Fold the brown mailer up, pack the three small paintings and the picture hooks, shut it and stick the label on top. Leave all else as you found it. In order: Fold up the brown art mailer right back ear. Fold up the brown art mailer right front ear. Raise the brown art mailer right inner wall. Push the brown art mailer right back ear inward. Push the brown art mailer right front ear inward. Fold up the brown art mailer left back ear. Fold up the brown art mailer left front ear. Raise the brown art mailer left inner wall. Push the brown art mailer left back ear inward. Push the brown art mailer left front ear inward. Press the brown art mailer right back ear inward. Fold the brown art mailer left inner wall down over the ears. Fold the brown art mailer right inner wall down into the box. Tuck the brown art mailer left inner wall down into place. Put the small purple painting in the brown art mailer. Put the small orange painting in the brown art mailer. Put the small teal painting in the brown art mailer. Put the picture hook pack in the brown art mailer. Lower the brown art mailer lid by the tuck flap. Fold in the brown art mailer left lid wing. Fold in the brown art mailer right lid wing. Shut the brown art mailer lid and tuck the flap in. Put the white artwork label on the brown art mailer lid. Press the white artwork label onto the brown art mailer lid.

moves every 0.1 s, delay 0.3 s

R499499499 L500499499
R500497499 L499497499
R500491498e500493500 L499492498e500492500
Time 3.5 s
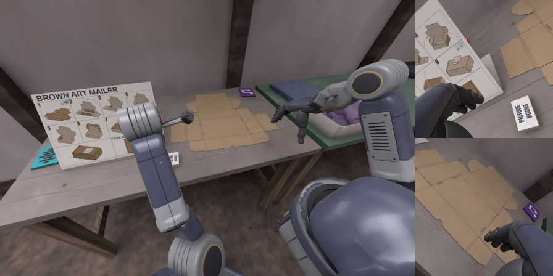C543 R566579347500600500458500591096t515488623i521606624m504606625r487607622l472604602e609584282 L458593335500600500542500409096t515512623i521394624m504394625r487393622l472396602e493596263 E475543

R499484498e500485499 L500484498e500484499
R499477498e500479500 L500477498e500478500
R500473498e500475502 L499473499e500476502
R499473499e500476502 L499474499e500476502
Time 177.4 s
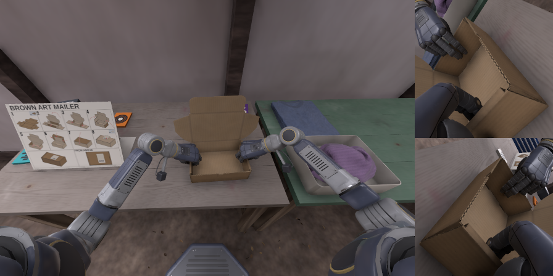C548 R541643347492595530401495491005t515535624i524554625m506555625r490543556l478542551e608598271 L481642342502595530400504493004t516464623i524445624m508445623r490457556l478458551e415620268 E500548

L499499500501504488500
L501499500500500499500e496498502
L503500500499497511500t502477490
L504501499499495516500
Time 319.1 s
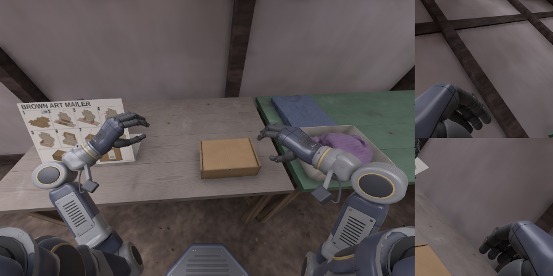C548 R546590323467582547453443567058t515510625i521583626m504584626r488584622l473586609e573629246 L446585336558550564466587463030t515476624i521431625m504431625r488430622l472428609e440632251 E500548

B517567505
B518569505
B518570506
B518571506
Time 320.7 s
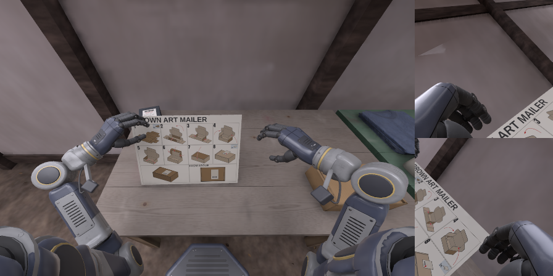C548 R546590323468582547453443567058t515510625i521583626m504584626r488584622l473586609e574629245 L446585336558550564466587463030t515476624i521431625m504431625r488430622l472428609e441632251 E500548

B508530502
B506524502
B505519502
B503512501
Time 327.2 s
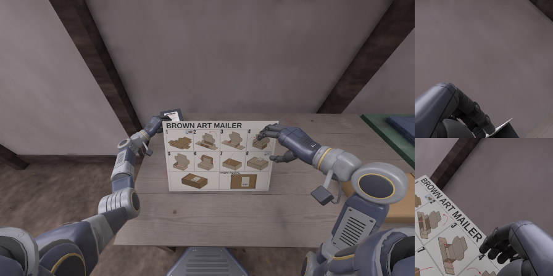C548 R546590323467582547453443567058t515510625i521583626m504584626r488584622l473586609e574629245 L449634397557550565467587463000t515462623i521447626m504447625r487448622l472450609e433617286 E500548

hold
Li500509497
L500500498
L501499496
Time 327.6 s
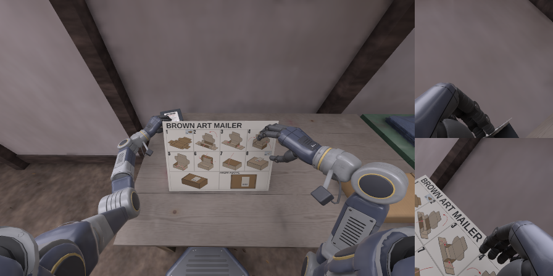C548 R546590323467582547453443567058t515510625i521583626m504584626r488584622l473586609e574629245 L450634397557549565467587463000t515461623i520447625m504447625r487448622l472451609e433617286 E500548

L502497493
L504494488
L505489484
L505484483
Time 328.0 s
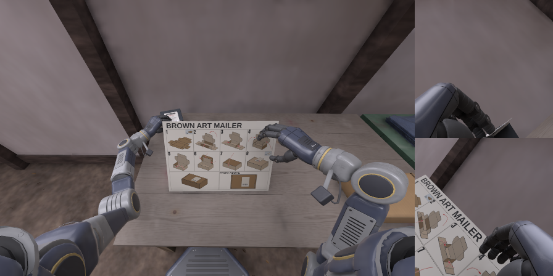C548 R546590323467582547453443567058t515510625i521583626m504584626r488584622l473586609e574629245 L450634396557550565467587463000t514461624i521447626m504448625r487449622l472451609e433617285 E500548

L505476485
L504469488e499507487
L503463490
L502459492
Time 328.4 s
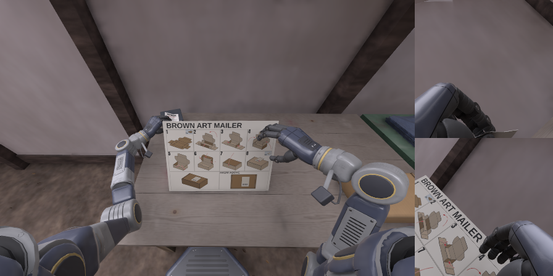C548 R546590323467582547453443567058t515510625i521583626m504584626r488584622l473586609e574629246 L452628391557550565467587462000t515460623i521449625m504448624r488451621l472451609e435622279 E500548

L502463494
L501473496
L500484497
L500493498
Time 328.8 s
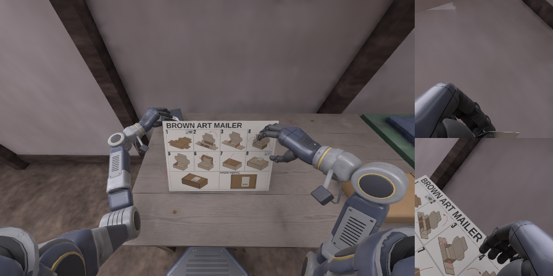C548 R546590323467582547453443567058t515510625i521583626m504584626r488584622l473586609e574629246 L453612387557550565467587462000t515460623i521449625m504448624r488451621l472451609e435624275 E500548

hold
hold
L500491500
L500480500
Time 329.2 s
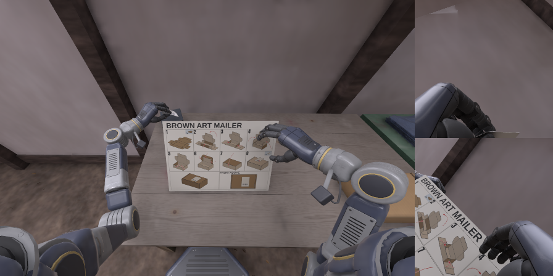C548 R546590323467582547453443567058t515510625i521583626m504584626r488584622l473586609e574629245 L453607386557550565467587462000t515460623i521449625m504448624r488451621l472451609e434624275 E500548

L500465501
L500454502
L500446502
L501444501
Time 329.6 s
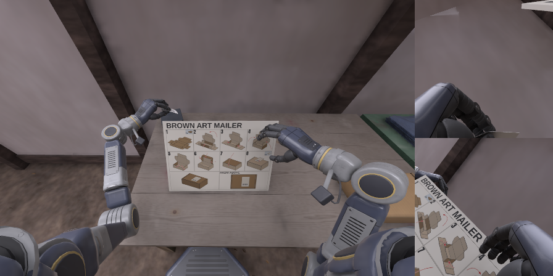C548 R546590323467582547453443567058t515510625i521583626m504584626r488584622l473586609e574629245 L453601387557550565467587462000t515460623i521449625m504448624r488451621l472451609e434623276 E500548

L503447498500501500500e487483519
L507452493501502500500
L514463482501505499500
L524475471501508498500
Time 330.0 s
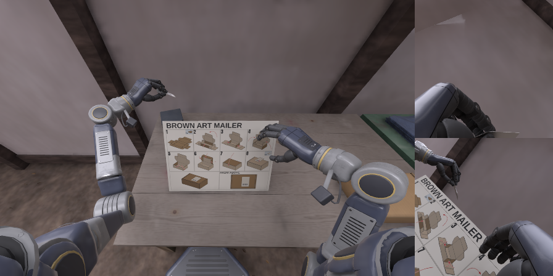C548 R546590323467582547453443567058t515510625i521583626m504584626r488584622l473586609e574629245 L454578388557550565467587462000t515460623i521449625m504448624r488451621l472451609e430618284 E500548

L530484464501511498500
L533488459501512498500
L534489457501512498500
L535490457501512498500
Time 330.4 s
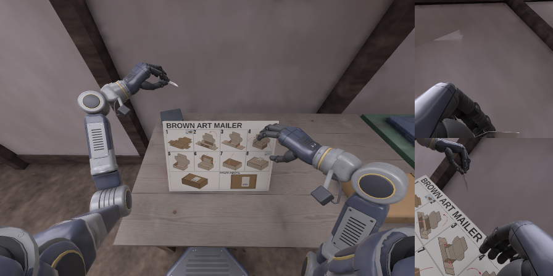C548 R546590323467582547453443567058t515510625i521583626m504584626r488584622l473586609e574629245 L462564379564549560465587466000t515460623i521449625m504448624r488451621l472451609e428614287 E500548

L535491457501513498500
L534490458501513498500
L533490460501512498500
L530491462501511498500
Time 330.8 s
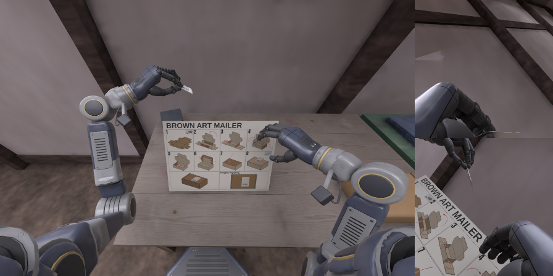C548 R546590323467582547453443567058t515510625i521583626m504584626r488584622l473586609e574629246 L477559360575546548462589474000t515460623i521449625m504448624r488451621l472451609e431618284 E500548

L523494471501508498500
L515495481500506499500
L507497490
hold
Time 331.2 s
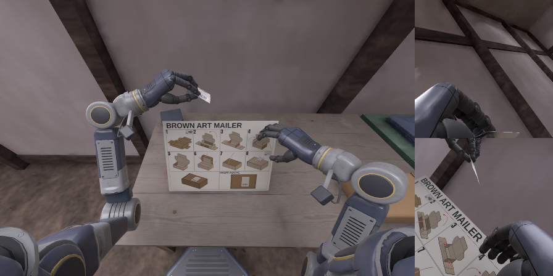C548 R546590323467582547453443567058t515510625i521583626m504584626r488584622l473586609e574629246 L491555343583543535461590482000t515460623i521449625m504448624r488451621l472451609e435621281 E500548

hold
hold
hold
hold
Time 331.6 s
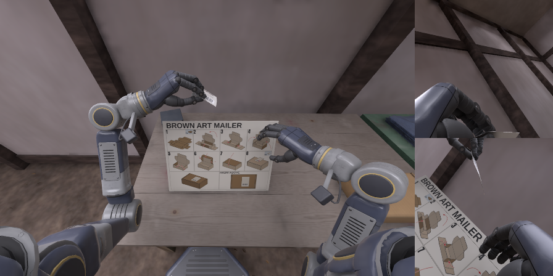C548 R546590323467582547453443567058t515510625i521583626m504584626r488584622l473586609e574629246 L494555340584543532461590483000t515460623i521449625m504448624r488451621l472451609e436621280 E500548

L499499499
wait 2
L499500499
Lt501490496i499508497m500502500
hold
B498497501
B496492503
B492487506
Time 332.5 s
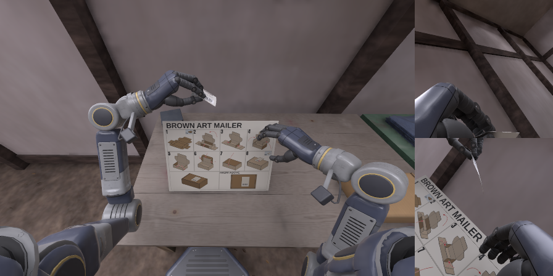C548 R546590323467582547453443567058t515510625i521583626m504584626r488584622l473586609e574629246 L494555340584543532461590483000t515460623i521449625m504448625r488451621l472451609e436621281 E500548

B489482508
B486476510
B483471512
B480467514
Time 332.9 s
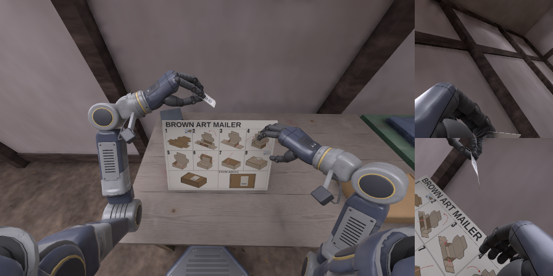C548 R546590322468582547453443567058t515510625i521583626m504584626r488584622l473586609e575629245 L494555340585543532461590483000t515460623i520450625m504448625r488451621l472451609e436621280 E500548

Lm500504498 B478462516
B476458518
B474454519
B472450521
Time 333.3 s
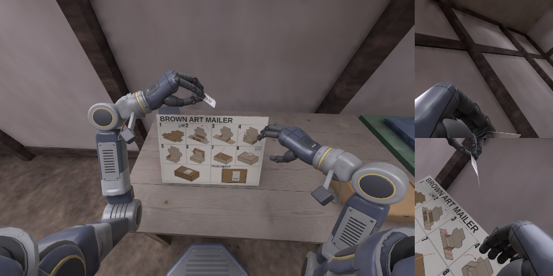C548 R546590322467582547453443567058t515510625i521583626m504584626r488584622l473586609e574629245 L494555340585543532461590483000t515460623i520450625m504448625r488451621l472451609e436621280 E500548

B470447522
B468444523
B466442524
B466440526
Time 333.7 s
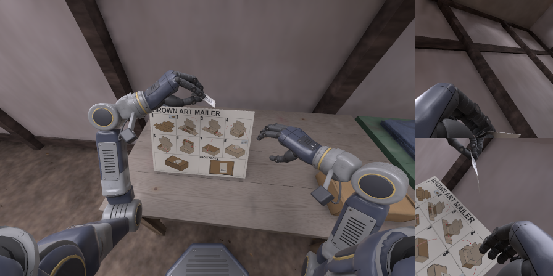C548 R546590323468582547453443567058t515510625i521583626m504584626r488584622l473586609e574629245 L494555340585543532461590483000t515460623i520450625m504448625r488451621l472451609e436621280 E500548

B465438526
B464437526
B464437527
B464437527
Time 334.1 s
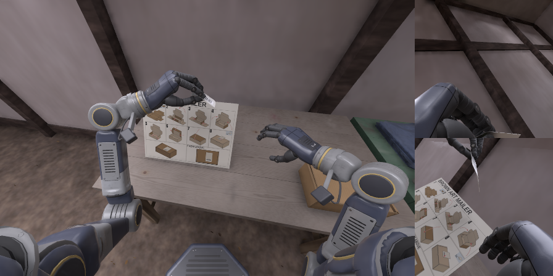C548 R546590323467582547453443567058t515510625i521583626m504584626r488584622l473586609e574629246 L494555340584543532461590483000t515460623i520450625m504448625r488451621l472451609e436621281 E500548

B464437527
B465437526
B466439525
B466441525
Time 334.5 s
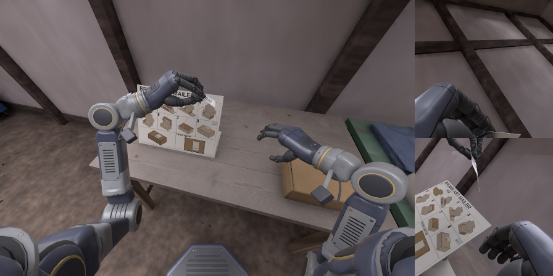C548 R546590323467582547453443567058t515510625i521583626m504584626r488584622l473586609e577629245 L494555340584543532461590483000t515460623i520450625m504448625r488451621l472451609e438621278 E500548

B467443524
B469445523
B471449522
B473452520
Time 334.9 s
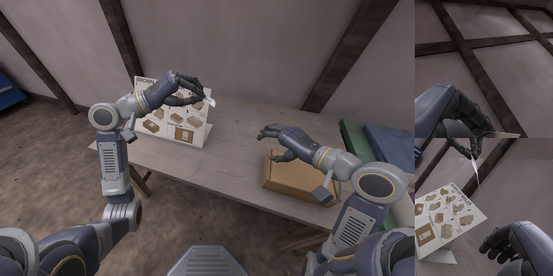C548 R546590323467582547453443567058t515510625i521583626m504584626r488584622l473586609e573629246 L494555340584543532461590483000t515460623i520450625m504448625r488451621l472451609e435621281 E500548

B475456518
B477460517
B479465515
B482469513
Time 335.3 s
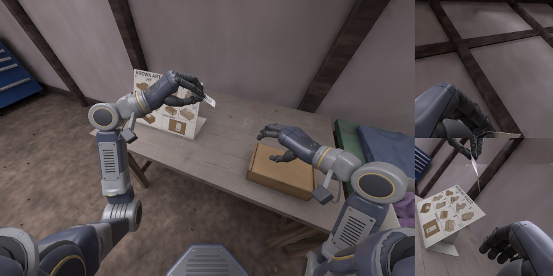C548 R546590323467582547453443567058t515510625i521583626m504584626r488584622l473586609e574629246 L494555340584543532461590483000t515460623i520450625m504448625r488451621l472451609e435621281 E500548

B485474511
B488479509
B491485507
B494490504
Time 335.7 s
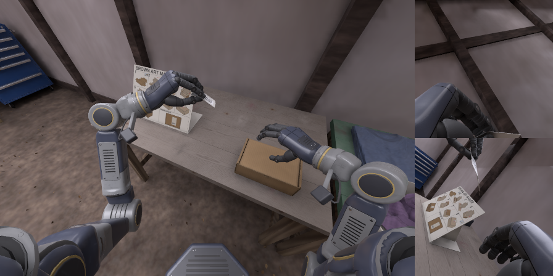C548 R546590323467582547453443567058t515510625i521583626m504584626r488584622l473586609e573629246 L494555340584543532461590483000t515460623i520450625m504448625r488451621l472451609e435621281 E500548

B497495502
hold
hold
hold
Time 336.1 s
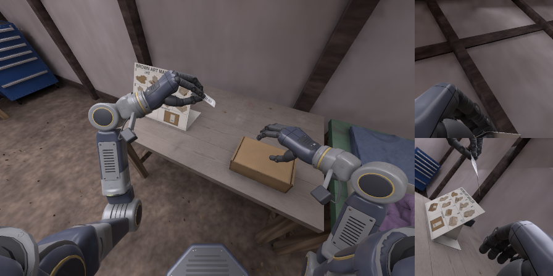C548 R546590323467582547453443567058t515510625i521583626m504584626r488584622l473586609e573629246 L493555340584543532461590483000t515460623i520450625m504448625r488451621l472451609e435621281 E500548

hold
hold
R508503503497500499500t500506500i500495500m500494500r500494500l500493500 L506504498500501500500
R517508509493501497500t500512500i500488500m500488500r500488500l500487500 L512510498500502500500
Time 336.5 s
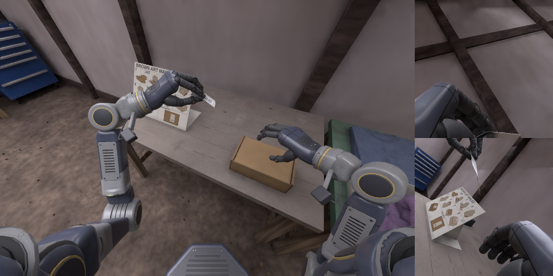C548 R546590323467582547453443567058t515510625i521583626m504584626r488584622l473586609e574629245 L494555340584543532461590483000t515460623i520450625m504448625r488451621l472451609e436621280 E500548

R529514516488501495500m500487500r500488500l500487500 L521517499500503499500
R539520522483501493500t500511500i500489500m500492500r500489500l500495500 L529522498501504499500
R546523526480501491500t500503500m500494500l500496500 L535526497501504499500
R549524527480502491500t500503500l500497500 L536528497501505500500
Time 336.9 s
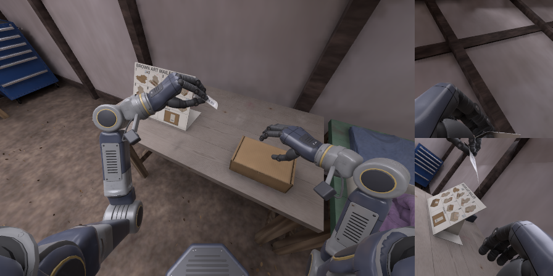C548 R550592325469585543452447570049t515515625i521578626m504578626r488579622l473579609e578628247 L496557340585543531461590484000t515460623i520450625m504448625r488451621l472451609e437622279 E500548

R547523526480502491500t500502499i500497499m500498499e534469521 L536529497500505500500
R542522524482502492500t501509498i499495499m500497499e528470521 L535529498500505499500
R532517518486501493500t500502500i499500500m500500499 L535529497501505499500
R520511511491501495500 L535529497501505499500
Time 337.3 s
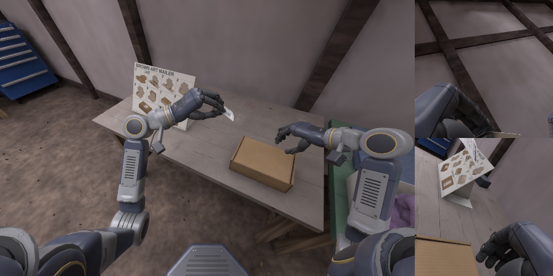C548 R569602335481597517449475582030t515524625i521568626m504568626r488568622l473571609e595617256 L510568339587542526460591487000t515460623i520450625m504449625r488451621l472451609e442626274 E500548

R509504504i500503500m500501500 L534528497500505499500
R502500500 L534528497500505499500
L535528497501505499500
R499499499500500500500 L535528497501504499500
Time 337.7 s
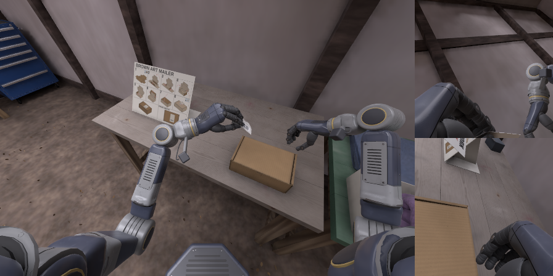C548 R584610342490599495449499586024t515528624i520566625m504567625r488568622l473570609e604607264 L526581338589540519461591491000t515460623i520450625m504449625r488451621l472451609e446627270 E500548

L535528498501504499500
L535528498500505499500
L533527497500505499500
L530524497501504499500
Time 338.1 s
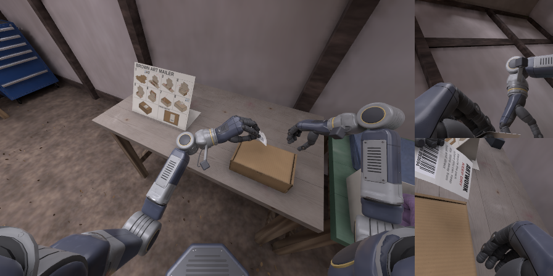C548 R585610343491599495449500586026t515527624i521568625m504568625r488568622l473570609e604606264 L542593337591539512461592494000t515460623i520450625m504449625r488451621l472451609e450627271 E500548

L523518498501503500500
L515511498500502500500
L506505499
L501501499
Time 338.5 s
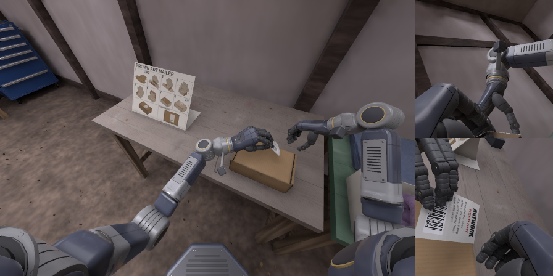C548 R585610343491599495449500586026t515527624i521568625m504568625r488568622l473570609e604606264 L557606336592538506462593497000t515460623i520450625m504449625r488451621l472451609e457624274 E500548

hold
Lt502491497
hold
hold
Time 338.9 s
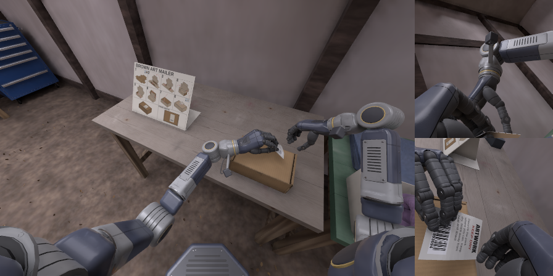C548 R585610343491599495449500586026t515527624i521568625m504568625r488568622l473570609e604606264 L562609336593538504462593498000t515460623i520450625m504449625r488451621l472451609e459623276 E500548

R498499499 L498499499
R497499499
hold
hold
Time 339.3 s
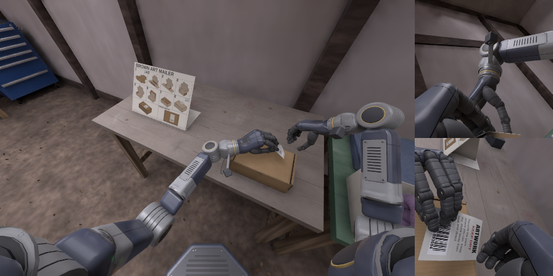C548 R585610343491599495449500586026t515527624i521568625m504568625r488568622l473570609e604606264 L562609336593538504462593498000t515460623i520450625m504449625r488451621l472451609e459623276 E500548

hold
R497501500 L497504499
R494503502 L496510498
R489506503 L493516498
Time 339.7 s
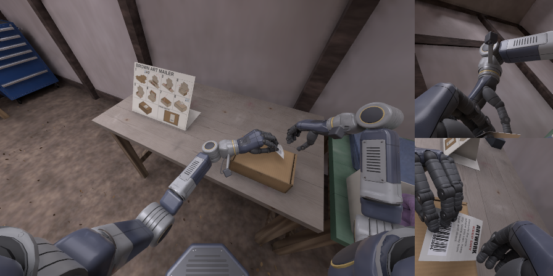C548 R584610343491599495449500586026t515527624i521568625m504568625r488568622l473570609e604607264 L562609336593538504462593498000t515460623i520450625m504449625r488451621l472451609e459623276 E500548

R486508504 L491519499
R484509505 L489519499
R485509505 L488516498
R489507503 L490512498
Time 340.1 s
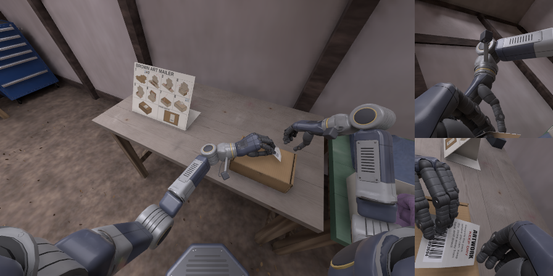C548 R581612344491599495449500586026t515527624i521568625m504568625r488568622l473570609e603607264 L560614336592538504462593498000t515460623i520450625m504449625r488451621l472451609e459624274 E500548

R492504501 L493507499
R496502500 L496503499
hold
hold
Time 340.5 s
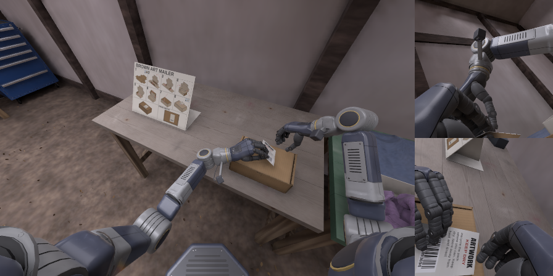C548 R576616346491599495449500586026t515527624i521568625m504568625r488568622l473570609e600610265 L556621336593538504462593498000t515460623i520450625m504449625r488451621l472451609e457625272 E500548

hold
Lt501495499i500504499m500502499
Lt501500500i500501500m500501500
Lt500501500i500498500m500498500r500498500l500498500
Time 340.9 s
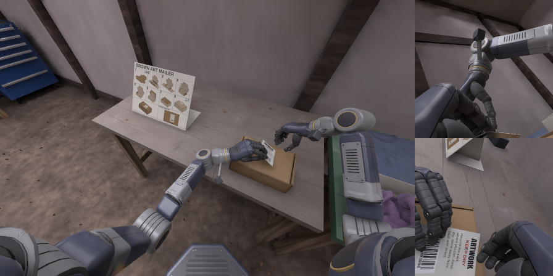C548 R576617346491599495449500586026t515527624i521568625m504568625r488568622l473570609e600610265 L555621336593538504462593498000t515460623i520450625m504449625r488451621l472451609e457626272 E500548

Lt500503500i500497500m500497500r500497500l500497500
Lt500504500i500495500m500495500r500495500l500495500
Lt500509500i500488501m500489500r500493500l500490500
Lt500513500i500488500m500489500r500488501l500486500
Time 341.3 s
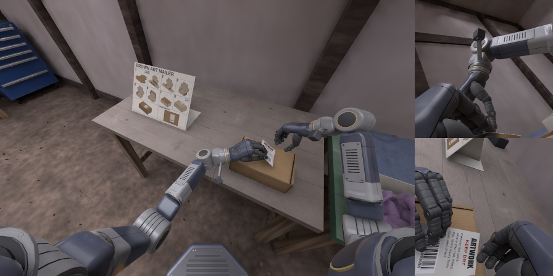C548 R576616346491599495449500586026t515527624i521568625m504568625r488568622l473570609e600610265 L555621336593538504462593498000t515462624i521449625m504448625r488450621l472450609e457626272 E500548

Lt500513500r500489501l500490500
Lt500510500r500492501l500493500
Lt500506500l500496500
hold
